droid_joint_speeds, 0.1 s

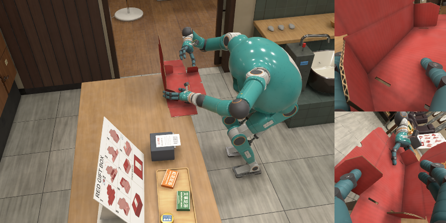R joints 50 60 17 133 111 -70 13, 415 -121 97, 14 92 -37, 61 21 77, 100, tips 0 -59 145, 12 58 146, -12 57 146. L joints 124 89 -105 133 -38 -20 -157, 543 71 27, 58 -78 -24, -81 -53 -23, 106, tips 0 62 145, 12 -62 147, -12 -61 147. Torso joints 235. Base. Camera 741 1617 1218, -8 -75 -65, -99 14 -4

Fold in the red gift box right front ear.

[0.40, 0.08, -0.76, 0.09, -0.49, 0.11, 0.32, 0.22, 0.000, 0.010, 0.003, 0.000, 0.000, 0.000, 0.000, 0.000, 0.000, 0.01, 0.00, -0.01, 0.00, 0.01, 0.00, -0.01, 0.15, 0.000, 0.000, 0.000, 0.000, 0.000, 0.000, 0.000, 0.000, 0.000, 0.000, 0.000, 0.000, 0.00]
